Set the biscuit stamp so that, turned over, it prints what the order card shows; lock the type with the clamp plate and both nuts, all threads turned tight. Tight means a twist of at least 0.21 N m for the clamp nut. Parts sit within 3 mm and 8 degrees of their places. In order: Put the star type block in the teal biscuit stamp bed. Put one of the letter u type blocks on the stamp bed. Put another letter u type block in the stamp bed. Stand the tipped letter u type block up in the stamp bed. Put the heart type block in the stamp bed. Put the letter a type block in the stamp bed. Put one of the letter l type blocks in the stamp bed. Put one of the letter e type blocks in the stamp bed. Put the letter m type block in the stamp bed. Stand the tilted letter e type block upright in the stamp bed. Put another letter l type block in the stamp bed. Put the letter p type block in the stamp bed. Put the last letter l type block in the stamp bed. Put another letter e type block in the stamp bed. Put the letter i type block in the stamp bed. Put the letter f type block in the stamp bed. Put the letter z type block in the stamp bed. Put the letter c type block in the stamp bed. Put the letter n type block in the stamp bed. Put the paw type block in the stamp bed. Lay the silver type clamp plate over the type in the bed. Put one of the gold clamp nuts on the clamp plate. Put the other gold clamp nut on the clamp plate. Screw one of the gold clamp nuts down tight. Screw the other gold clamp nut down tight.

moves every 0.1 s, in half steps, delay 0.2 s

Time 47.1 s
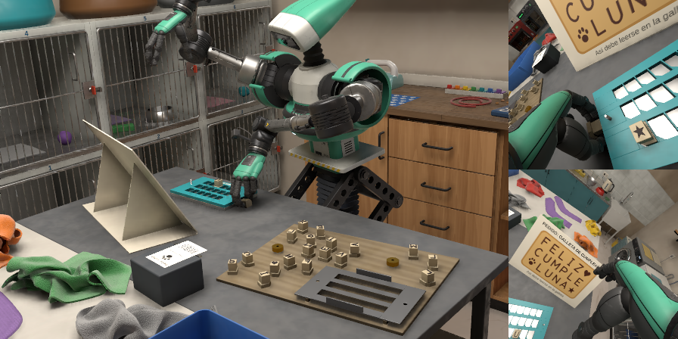C519 R433566699499600500418499443096t515488623i521606624m504606625r487607622l472604602e442568780 L481668669500600500557500582031t515477624i523430625m506431626r490460566l478461559e541597621

Lt501489496i499503498m499506496r500500497l501499498
Lt501484495i499507498m499509496
L505494497t501486496m499509497r500500497l501499497
L510488491r500500497
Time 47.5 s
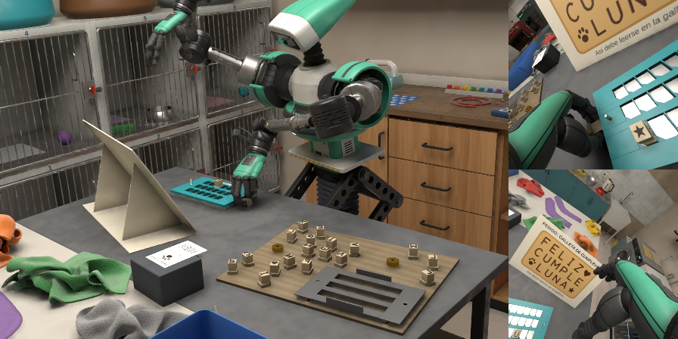C519 R433566699499600500418499443096t515488623i521606624m504606625r487607622l472604602e442568780 L481668669500600500557500582018t516469623i523437625m506436625r490459564l479461558e541597621

L524486479m500509497l500500498
L539490467t500487496r500500497l500500498
L544498464l500500498
L539508467
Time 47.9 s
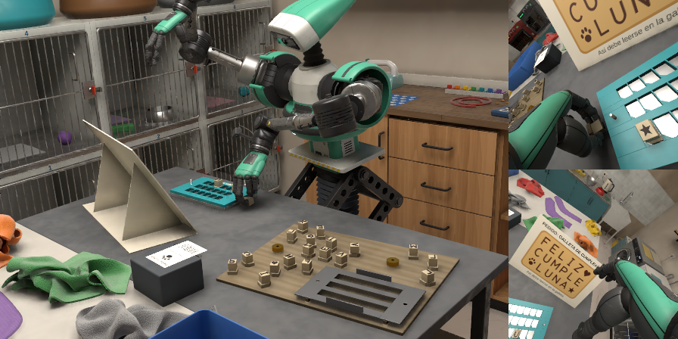C519 R433566699499600500418499443096t515488623i521606624m504606625r487607622l472604602e442568780 L485666666500600500557500582017t516469623i523438625m506436625r490459561l479460555e548596618

L526512479r500499497l500499498
L512510491t500488496m500507497r500500498
L502506500t500495499i500502500m500503499r500500499e498496500
Lt500501500i500499500m499500500r500501502l500501501
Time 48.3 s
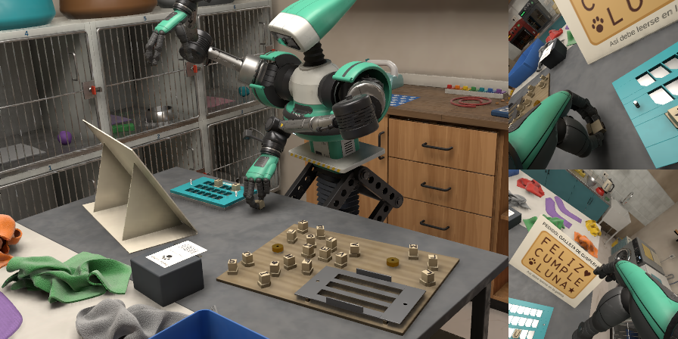C519 R433566699499600500418499443096t515488623i521606624m504606625r487607622l472604602e442568780 L492667660500600500557500582017t515469623i523438625m506436625r490459558l478460553e556597615

Lt500501500i500499500m500499500r500500502
Lt500501500i500498500m500498500
Lt500502500i500497500m500498500
Lt500504500i500496500m500496500
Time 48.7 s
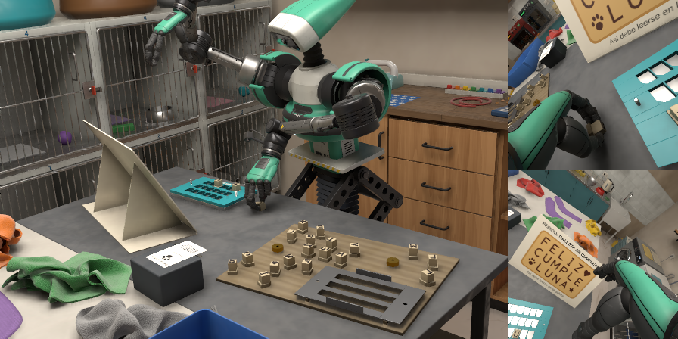C519 R433566699499600500418499443096t515488623i521606624m504606625r487607622l472604602e442568780 L491668660500600500557500582020t515471624i523437625m506435625r490460559l478460553e555596616

Lt500507500i500493500m500494500r500500502l501500502
Li500494500r500500504l501500504
Li500495500
Lt500502501r500499503l500501504
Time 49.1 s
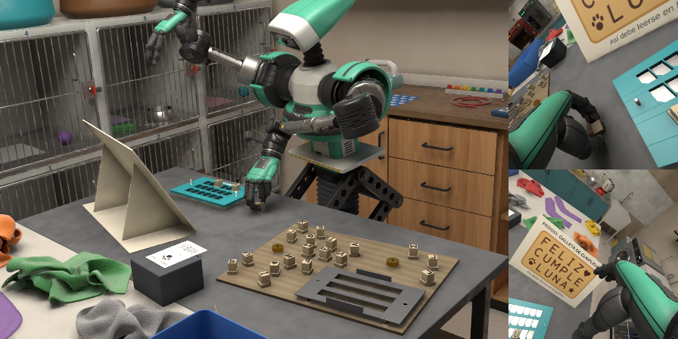C519 R433566699499600500418499443096t515488623i521606624m504606625r487607622l472604602e442568780 L491668660500600500557500582031t515476624i523431625m506429625r490460561l478460555e555596616

L500488500m500499500r500500502l500500502
L500472500r500500502
L503452503l500500501
L504440509
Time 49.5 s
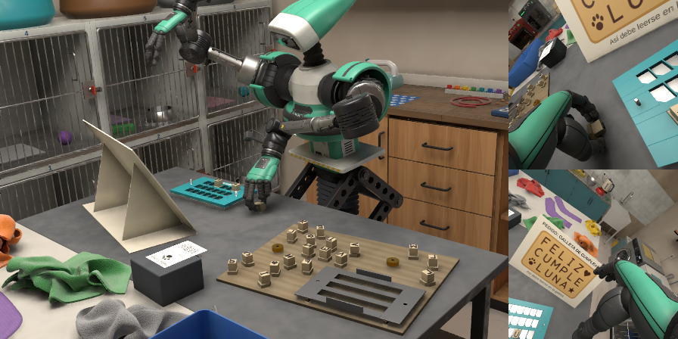C519 R433566699499600500418499443096t515488623i521606624m504606625r487607622l472604602e442568780 L491667660500600500557500582037t515479625i523428625m506427625r490459565l479461559e556595615

L502450510
L501474506
hold
hold
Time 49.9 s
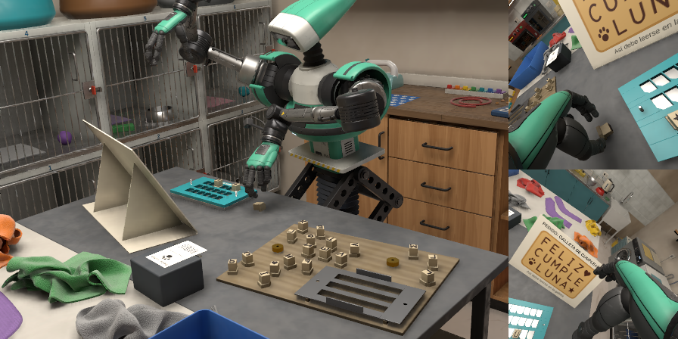C519 R433566699499600500418499443096t515488623i521606624m504606625r487607622l472604602e442568780 L492657661500600500557500582037t515479625i523427625m506427625r490459566l478461560e557592616

hold
L498502500494500491500t500498500i500499501e473488509
L494504501486498479500t500494499i500501500m500502499l501500499
L488508503475498461500t500499500m500502500l501500500e402470536
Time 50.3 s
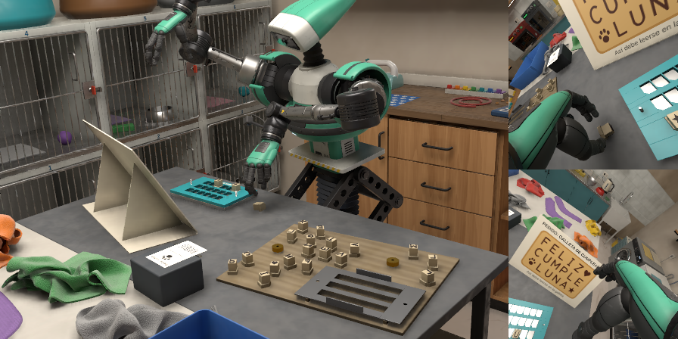C519 R433566699499600500418499443096t515488623i521606624m504606625r487607622l472604602e442568780 L492657662502600499557500582037t515479625i523427625m506427625r490459566l478461560e555591616

L485514506468496446500e370450564
L483516506459496438500e357434593
L483516506459496436500e365438611
L487512505466496449500e400462600
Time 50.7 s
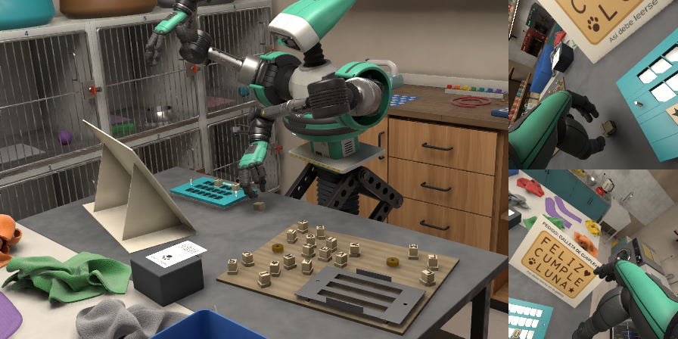C519 R433566699499600500418499443096t515488623i521606624m504606625r487607622l472604602e442568780 L491659661529594482555499584033t515477625i523428625m506429625r490459566l479461559e540586623

L493512504478496464500e437488568
L498522500489498482500
L502536500496500493500
L500536498
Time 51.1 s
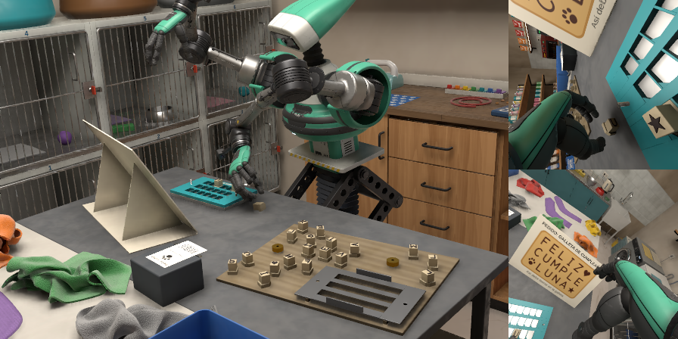C519 R433566699499600500418499443096t515488623i521606624m504606625r487607622l472604602e442568780 L490661662559573466552499586034t515477625i523428625m506429625r490459566l479461560e517578643

L500530500t500499500i500501501m500501500
L500520502t500496499i500501500
L500512502t501491498i500503499m500504499r500500498l500500498
Lt500495500i501504500m500505500r500500501l499500500
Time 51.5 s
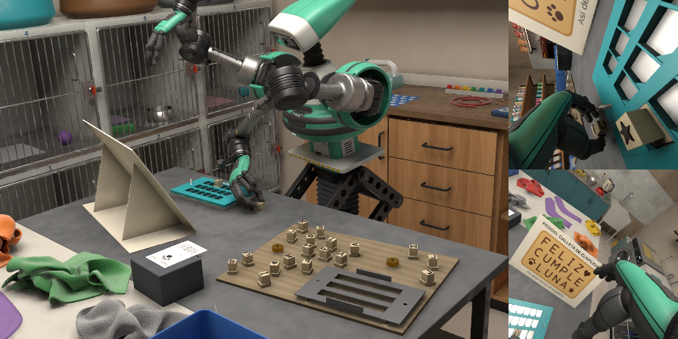C519 R433566699499600500418499443096t515488623i521606624m504606625r487607622l472604602e442568780 L490668661559573465552499585032t515476624i523429626m506430625r490459566l479461560e515582644

Lt500492500i501510500m500509500l500500501
Lt499494501m500509501l500500501
Lt500497500i501510500m500505500
Lt500501500i500501500m500501499
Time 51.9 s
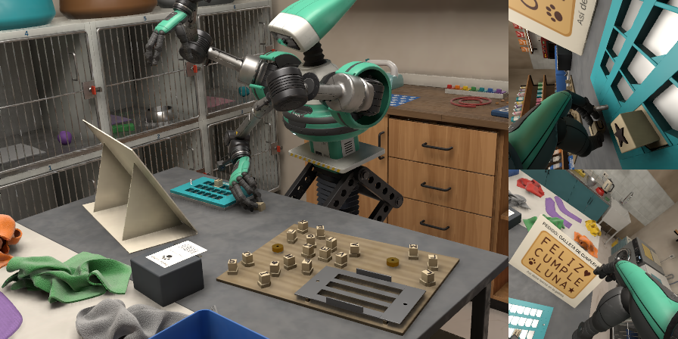C519 R433566699499600500418499443096t515488623i521606624m504606625r487607622l472604602e442568780 L489668661558573464552500585018t515469624i523435626m506437626r490459566l479461560e515583644

Lt501493498i500502499m500504498r500500499l500500499
Lt501486496i500505498m500506497r500500497l501500497
L502502501t502482494i500508497m500508496
L502492501m500509496r500500497
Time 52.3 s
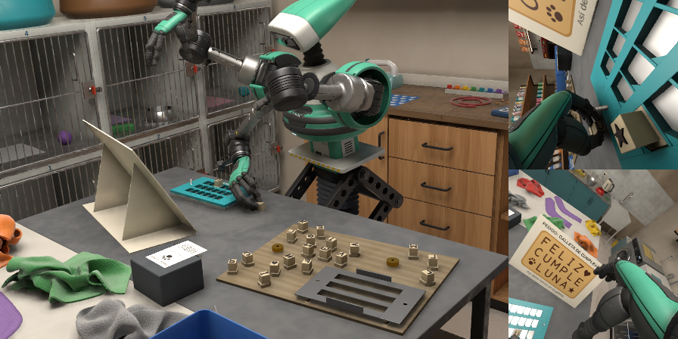C519 R433566699499600500418499443096t515488623i521606624m504606625r487607622l472604602e442568780 L489668661558573464552500585016t515468624i523436625m506438625r490459565l479461559e515583644

L502478501i499508498r500500497l501500497
L502456500t501487496i499507498m499508497
L501442498500500502500t500489497i499505499m499507498r500500497
L499448488504500509500r500500497l500500498e532460481
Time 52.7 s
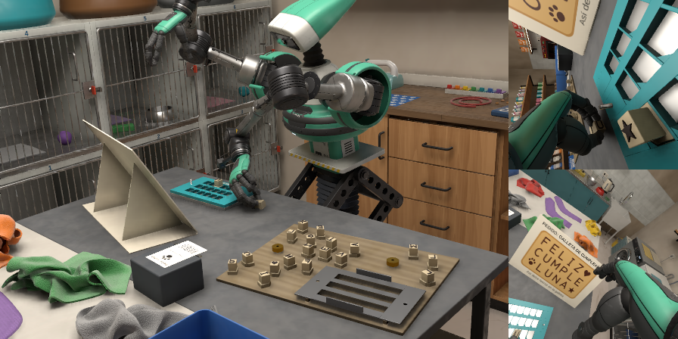C519 R433566699499600500418499443096t515488623i521606624m504606625r487607622l472604602e442568780 L490664662559573465552499585015t516467624i524437625m507438625r491460561l480461555e516580643

L495464474511500518500l500500498e546456472
L490474453521500532500r499499497l500499498e572460452
L487478435528500544500e609474425
L485480417536500559500e648494408
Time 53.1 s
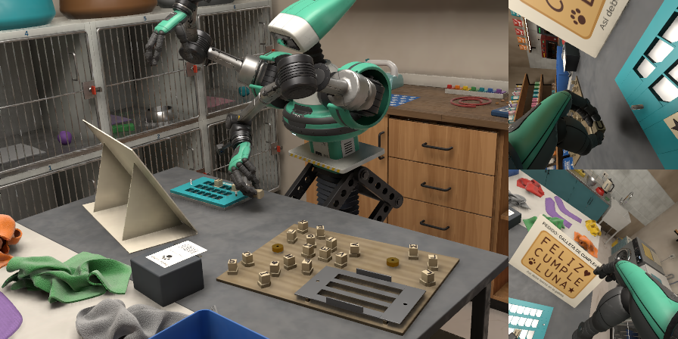C519 R433566699499600500418499443096t515488623i521606624m504606625r487607622l472604602e442568780 L488656657549582471552499585016t516468624i524437625m506438626r490460558l479461553e526572637

L484486405540498566500r500499499l500499499e678518407
L482490399543498570500t501488496i499506498e693544424
L483494403543500571500t501486496i499507498m500508497r500499499e697578445
L483500411544500573500t501484495r500499499l500499499e690610468
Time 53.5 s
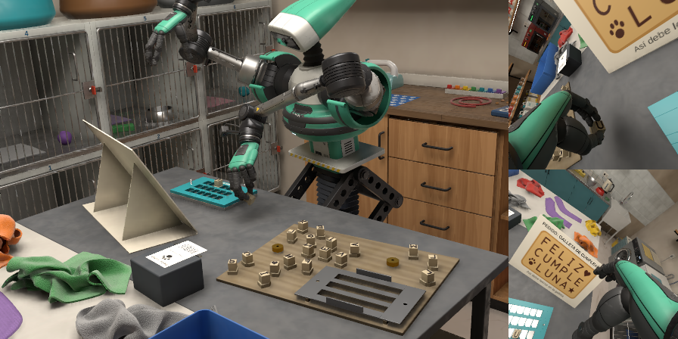C519 R433566699499600500418499443096t515488623i521606624m504606625r487607622l472604602e442568780 L484654642515599492552499585016t516468624i524437625m506438626r490459557l479459552e549572623

L487506417541500572500t501483494m499509496e667610498
L492514430538498567500i499508498m499509496r500499499
L497518449534498559500
L499522473526498545500
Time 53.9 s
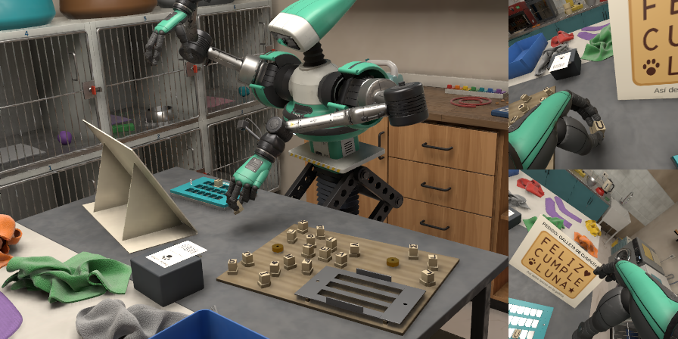C519 R433566699499600500418499443096t515488623i521606624m504606625r487607622l472604602e442568780 L478654625462589524553499585015t516467624i524437625m506438626r490457556l478458551e591594617

L501528489519500532500
L502540500511500518500
L502548500t500489497i499506498m500507497
L500544502
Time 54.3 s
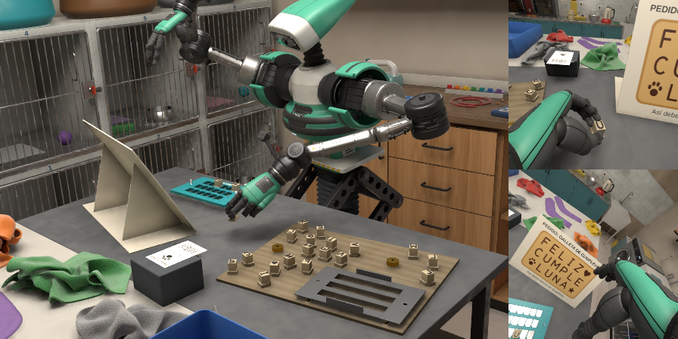C519 R433566699499600500418499443096t515488623i521606624m504606625r487607622l472604602e442568780 L478659622442573536552500585015t516467624i524437625m506438626r490457556l478458550e599600619

L500532500
L500518500i499505498
L500510500
Lt501487496
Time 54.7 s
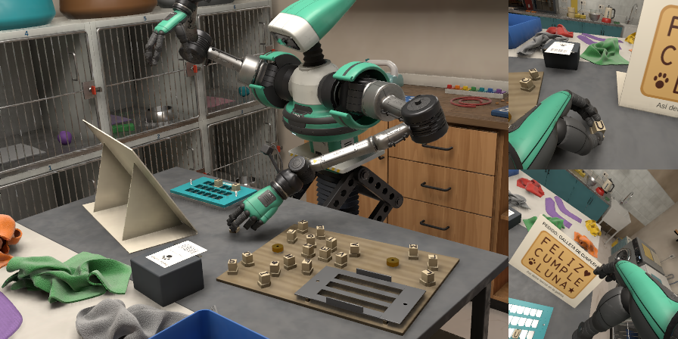C519 R433566699499600500418499443096t515488623i521606624m504606625r487607622l472604602e442568780 L478666622442573536552500585015t515468624i524438625m506438625r490457556l478458550e597601618

Lt501485495i499505499
Lt502483495i499506499m499508497
Lt502483494i499507498m499509496
hold
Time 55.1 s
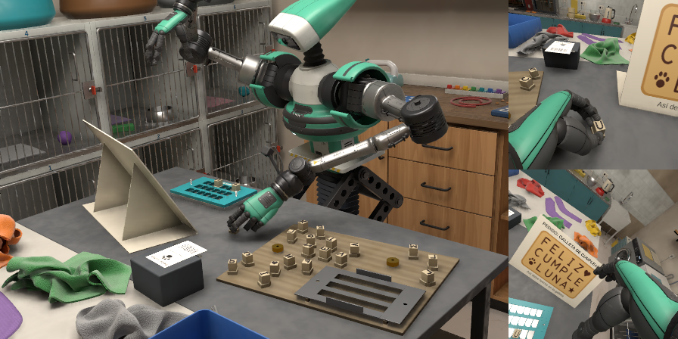C519 R433566699499600500418499443096t515488623i521606624m504606625r487607622l472604602e442568780 L478667622442573536552500585015t516468624i523437625m506438625r490457556l478458550e597601618

Lt500492498i500504499m500505498
Lt499500500i500500501m501500500
L500502500t500501500i500499500m500499500
Lt500501500i500498500m500498500
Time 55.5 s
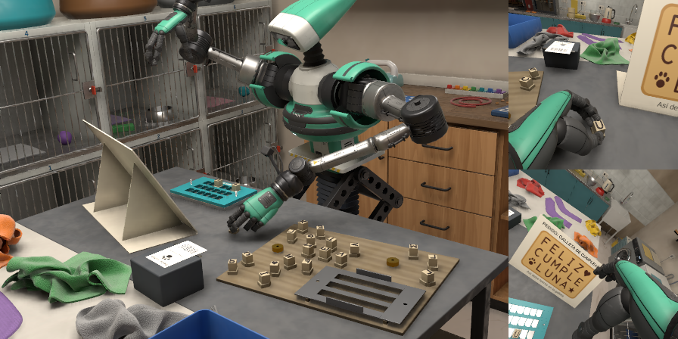C519 R433566699499600500418499443096t515488623i521606624m504606625r487607622l472604602e442568780 L478667622442573536552500585016t516469624i524437625m507438625r490457556l478458550e597601618

Lt500501500i500497500m500497500
Lt500502500i500497500m500497500
Lt500509500i500492500m500490500r500501504l500501503
Li500494500m500492500
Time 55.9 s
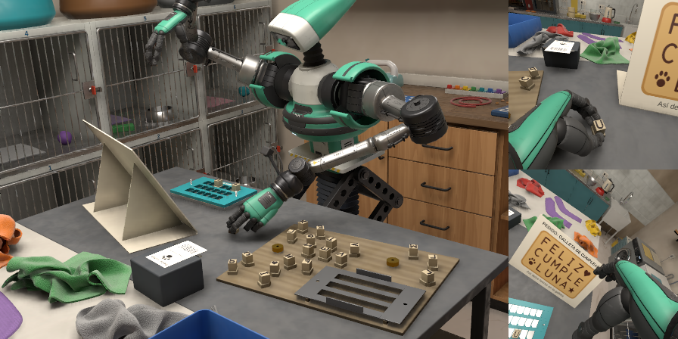C519 R433566699499600500418499443096t515488623i521606624m504606625r487607622l472604602e442568780 L478667622442573536552500585021t516471624i524434626m507435625r490457556l478458550e597601618

Lm500495500r500502507l501502506
Ll500501503
Lt499500500r500500503
Lr500500502l500500502
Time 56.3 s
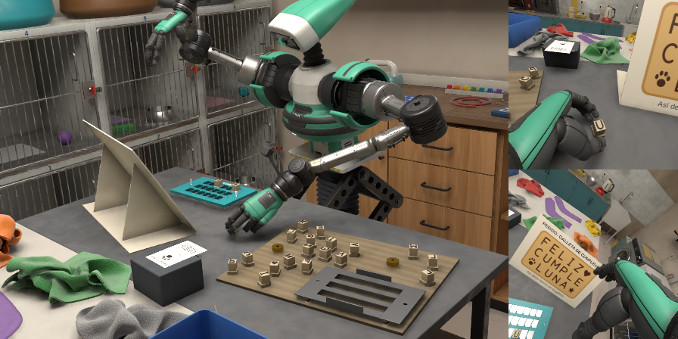C519 R433566699499600500418499443096t515488623i521606624m504606625r487607622l472604602e442568780 L478667622442573536552500585036t516479624i524428625m507427626r490459562l479460556e597601618

Lr500500502
hold
L500492500r500500502l500500502
L500478500
L500464500
L500454502l501501501
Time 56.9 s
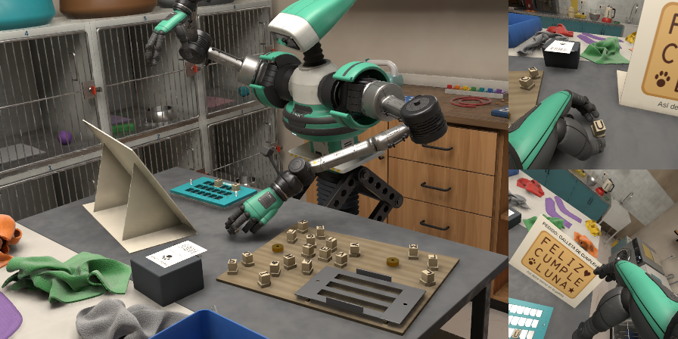C519 R433566699499600500418499443096t515488623i521606624m504606625r487607622l472604602e442568780 L478666622442573536552500585036t515478624i524428625m507427626r490459566l478460559e598601618

L499458502496500491500t500497500i500501500m500502500
L497474503486500477500t501493499i500504499m499504499r500500499l501500499
L490490509472500454500t500498500i500501500m500501500r500501500l500499500
L487496514456500427500i500501500m500501500l500499500
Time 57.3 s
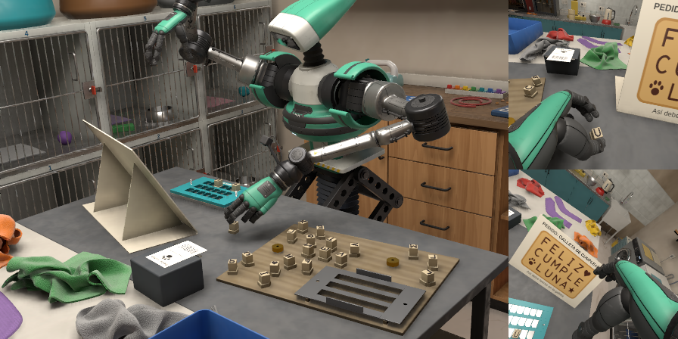C519 R433566699499600500418499443096t515488623i521606624m504606625r487607622l472604602e442568780 L478659622443575535552500586035t515478624i524428625m507428625r490459566l479461560e599600619

L486496516450502420500l500500501
L487496514457502430500e361440490
L494500508472500456500t500501500e402458503
L499500502486498479500
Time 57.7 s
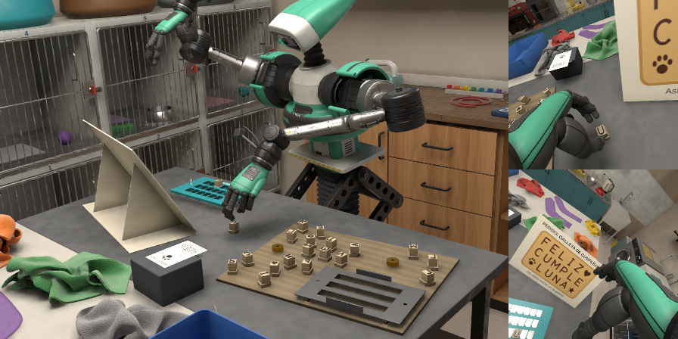C519 R433566699499600500418499443096t515488623i521606624m504606625r487607622l472604602e442568780 L477658623486599509553500585030t515476624i524430625m506430625r490460566l479461560e574589614

hold
hold
hold
L493518498500502498500
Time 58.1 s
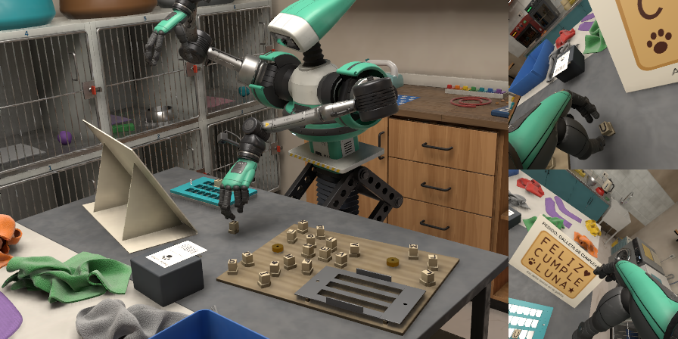C519 R433565699499600500418499443096t515488623i521606624m504606625r487607622l472604602e442568780 L477658623500600500552500586031t515476624i524430625m506430625r490460566l479461560e567586615

L489536497t500499500
L493542496500502498500t501495499i500502500m500502499r500499499l500500499
L498532499t500497500m500502500r500499500
L500518500500500500500t500493500i500507500m500508500
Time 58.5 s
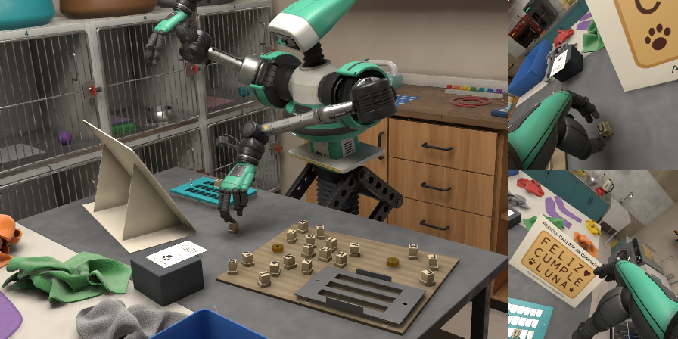C519 R433566699499600500418499443096t515488623i521606624m504606625r487607622l472604602e442568780 L476663623501600500553499585031t515476624i524430625m506430625r490460566l479461560e565588615

Lt500496500m500505500
Lt500495499i500503499m500502499r500500499
L502500500t500501500i500502500m500502500r500501500l500500501
Li500499500m500504500
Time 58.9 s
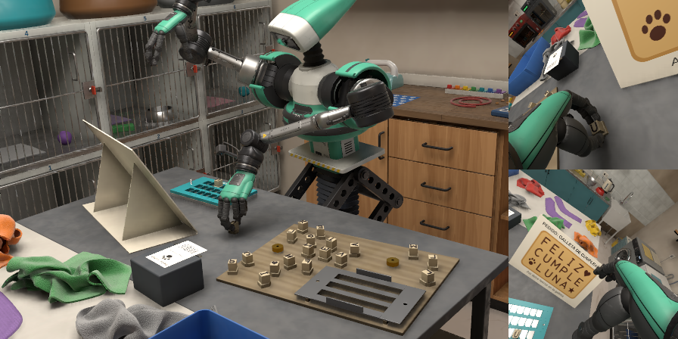C519 R433566699499600500418499443096t515488623i521606624m504606625r487607622l472604602e442568780 L476666623501600500553499585019t515470624i524436625m506436625r490459566l479461559e564589615

hold
Lt500499500i500501500m499500500
Lt500491498i500504499m500501499r500499499l500500499
Lt501485496i499507498m500504498r500500497l501500497
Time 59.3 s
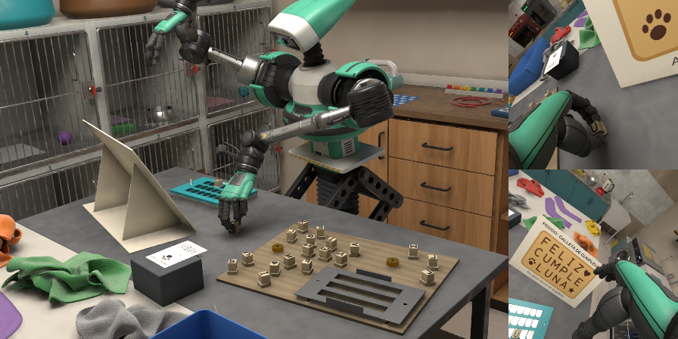C519 R433566699499600500418499443096t515488623i521606624m504606625r487607622l472604602e442568780 L476666623501600500553499585019t515472624i524436625m507439625r490460566l478461560e564589615

L500498500t501483495i499508498m500507497
L500484500m499508497r500500497
L499466502i499509498m499509497r500500497l501500497
L494432518e503470503
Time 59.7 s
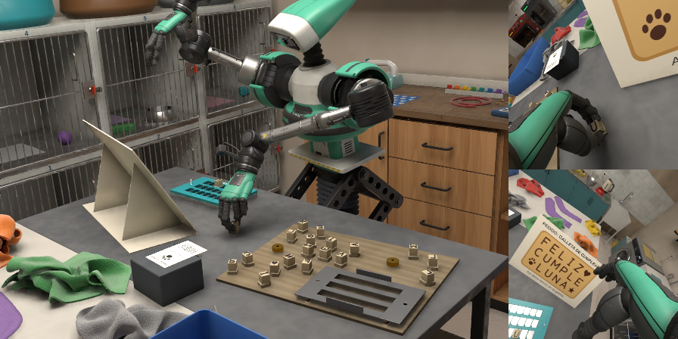C519 R433566699499600500418499443096t515488623i521606624m504606625r487607622l472604602e442568780 L476666623501600500553499585015t515468624i524438625m507438625r491460563l479461557e564589615

L487408536500502500500t502485495m500508497r500500497e494462508
L476424568500506500500r500500497l500500498e464464513
L466462593500506500500e438472516
L459490620500508500500r499499497l500500498e408478526
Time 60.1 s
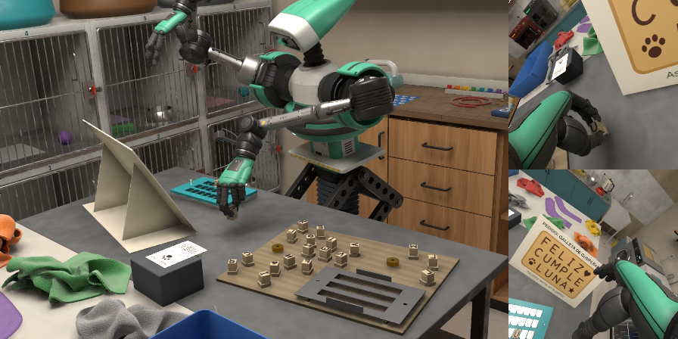C519 R433565699499600500418499443096t515488623i521606624m504606625r487607622l472604602e442568780 L474652627501600500553500585015t515468624i524438625m506438625r491460560l480461555e563583616

L452496634500508500500e394480536
L450498641500508500500e386486546
L450502643502508500500r500499499l500499499e383492559
L450504641502510500500e389494568
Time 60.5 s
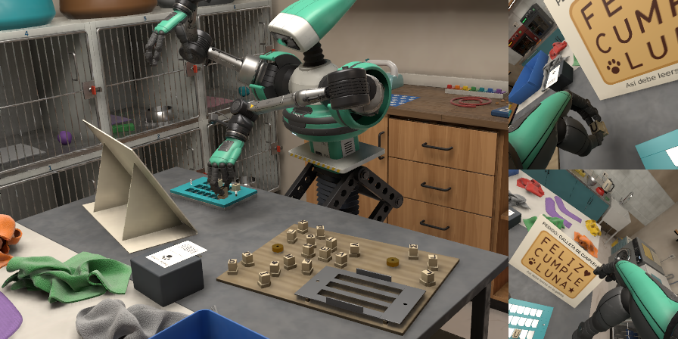C519 R433566699499600500418499443096t515488623i521606624m504606625r487607622l472604602e442568780 L465649651501600500558500582015t515468624i524438625m506438625r490460557l479461552e542579623

L451508641500510502500e396502576
L455512629500508502500r500498499l500499499e406512578
L460516616500506502500e420516576
L469520588502506501500e444512562
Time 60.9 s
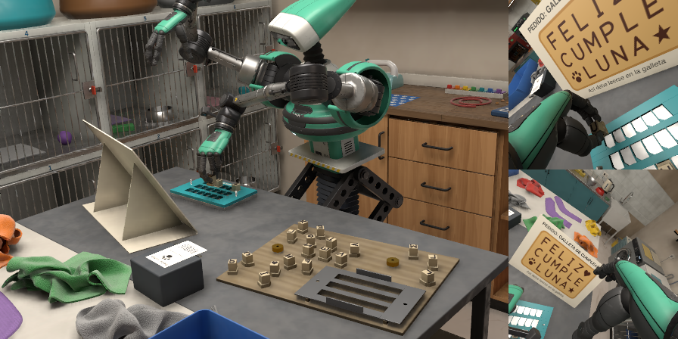C519 R433566699499600500418499443096t515488623i521606624m504606625r487607622l472604602e442568780 L455650680501600500563500578015t515468624i524438625m506438625r490459557l479460552e521579638

L479520563e462512545
L490514532
hold
hold
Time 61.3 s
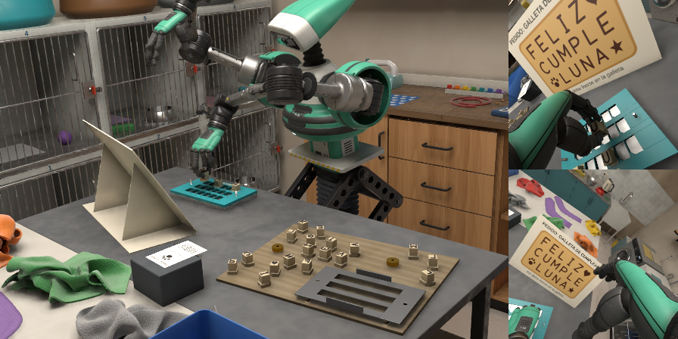C519 R433566699499600500418499443096t515488623i521606624m504606625r487607622l472604602e442568780 L450654697500600500565499576015t515468624i524438625m506438625r490457556l478459551e512582648

hold
hold
L500508500495502503500
L498518500493504506500
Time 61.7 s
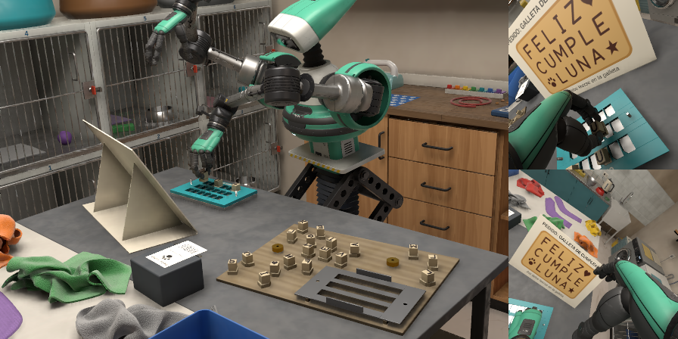C519 R433566699499600500418499443096t515488623i521606624m504606625r487607622l472604602e442568780 L449655697500600501565499576015t515468624i524438625m506438625r490457556l478459551e512582648

L500526500495504505500
L500526498
L501522498
L500518500
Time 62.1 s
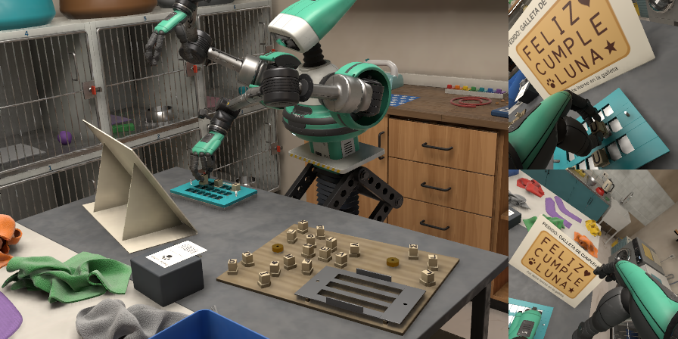C519 R433566699499600500418499443096t515488623i521606624m504606625r487607622l472604602e442568780 L449658697497600498567504574015t515468624i524438625m506438625r490457556l478459551e511583649

L500510500
hold
hold
hold
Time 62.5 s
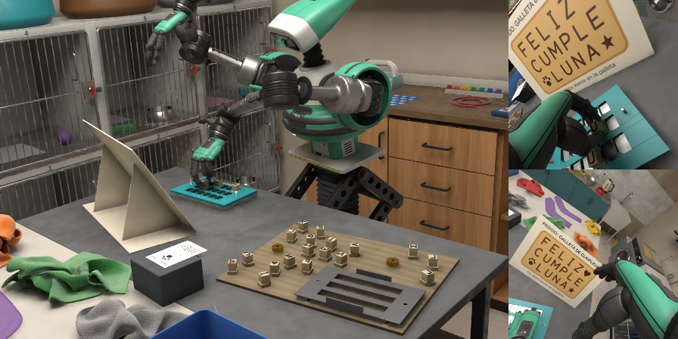C519 R433566699499600500418499443096t515488623i521606624m504606625r487607622l472604602e442568780 L449662697497600497567504574015t515468624i524438625m506438625r490457556l478459551e511585649

L500502500498500500500t501492498i499504498m500504498
L500504500t500499500i500501500m500501500
Lt500501500i500499500m500499500
L500500500500502500500t500501500i500498500m500498500
Lt500502500i500498500m500498500
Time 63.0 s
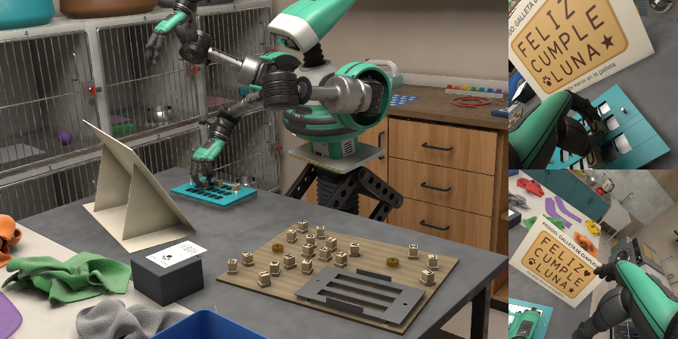C519 R433566699499600500418499443096t515488623i521606624m504606625r487607622l472604602e442568780 L449662696497600497567505574017t515470624i524438626m507438625r490457556l478459551e510585649

L500496500500500500500t500502500i500497500m500497500
L500482502500498500500t500502500
L502466500i500497500m500498500r500502503l501502502
L507450486500498500500t500504500i500496500m500496500r500502506l501502505e517470487
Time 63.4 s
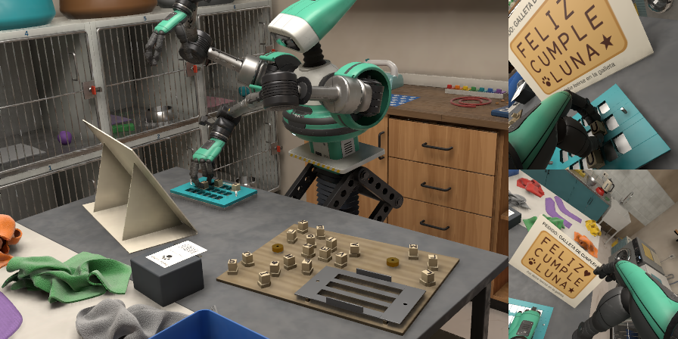C519 R433566699499600500418499443096t515488623i521606624m504606625r487607622l472604602e442568780 L449662696497600497567505574022t515472624i524435626m507435625r490457556l478459551e511585649

L514444465500496500500r500501504l500501504
L525454436500492500500r500501503l500501503
L535476411502490500500r500500502l500500502
L543490386502488500500e574490425
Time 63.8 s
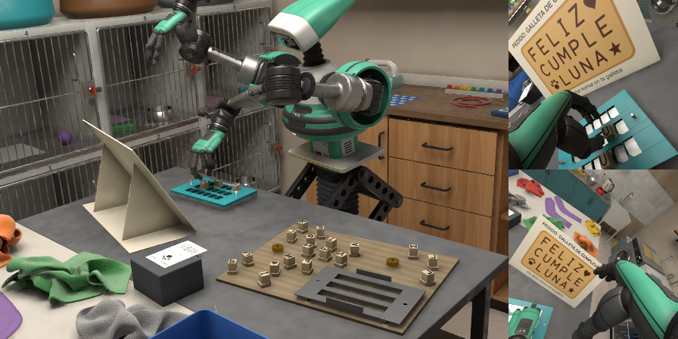C519 R433565699499600500418499443096t515488623i521606624m504606625r487607622l472604602e442567780 L450653694497600497566505575029t515475624i524431626m507431625r490459561l479461555e514580647

L548492372501486498500r500500502l500500502e587490428
L551494367500486498500r500500502e598492429
L552496367500486498500l500500502e601502437
L550496365500484500500r500500502l501500502e605508444
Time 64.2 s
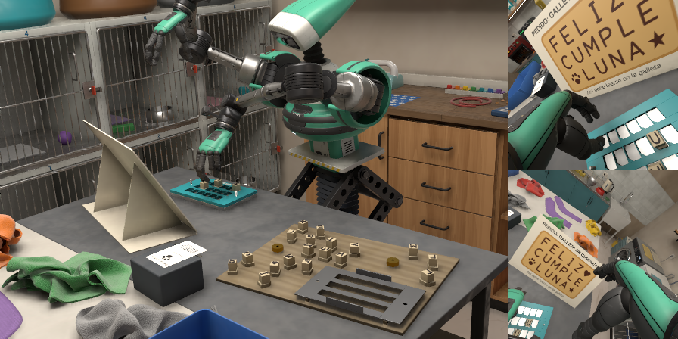C519 R433566699499600500418499443096t515488623i521606624m504606625r487607622l472604602e442568780 L459650669498600498558503581031t515476624i524430626m507431625r490459563l478461557e533577629

L550498365500484500500e606510454
L551498367500486498500r500500502
L551498367500486498500
L552502367500484498500
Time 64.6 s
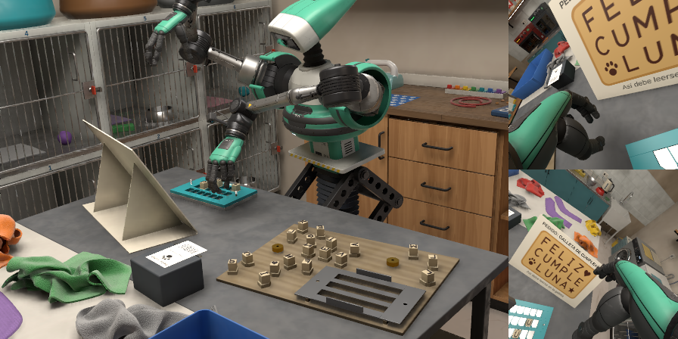C519 R433566699499600500418499443096t515488623i521606624m504606625r487607622l472604602e442568780 L469649642498600498550503587031t515476624i524430626m507431625r490459565l479461559e555579619

L550502365500484500500e590522487
L550504365500486500500e579520494
L550502365500486500500e570520499
L552504367500484500500e556524500
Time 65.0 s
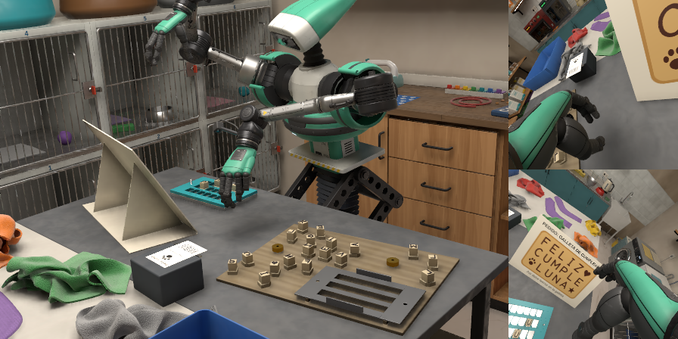C519 R433566699499600500418499443096t515488623i521606624m504606625r487607622l472604602e442568780 L480650615499600498541502591031t515476624i524430626m507431625r490459566l479461560e573584615

L551506367500484500500e546518503
L550506365500486500500
L549508368500486498500
L547510376500486498500
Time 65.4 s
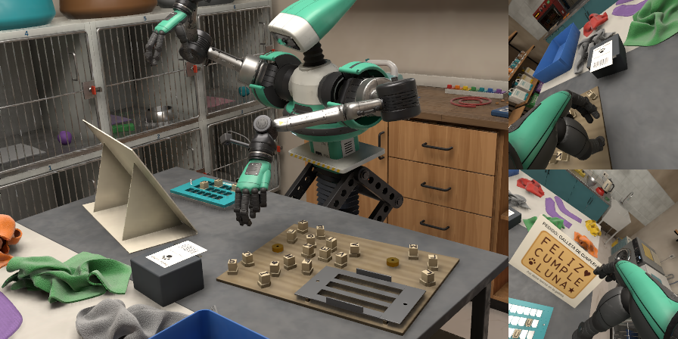C519 R433565699499600500418499443096t515488623i521606624m504606625r487607622l472604602e442568780 L490651588499600499531501595031t515476624i524430626m507431625r490459566l479461560e583588615

L542512390500488500500
L532514415500490500500
L520514443498492500500
L510508473498496500500e493498498
